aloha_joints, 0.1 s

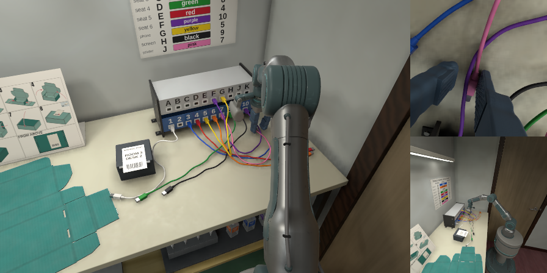R joints 17 45 75 2 57 -25, 676 -194 19, 6 1 -100, -11 99 0, 28. Torso joints 35. Base. Camera -94 175 724, 73 -15 -67, -22 -97 -2
[0.302, 0.780, 1.312, 0.033, 0.995, -0.431, 0.31, 0.035, 0.000, 0.000, 0.000]

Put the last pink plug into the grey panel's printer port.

[0.322, 0.795, 1.282, 0.025, 1.008, -0.437, 0.31, 0.035, 0.000, 0.000, 0.000]
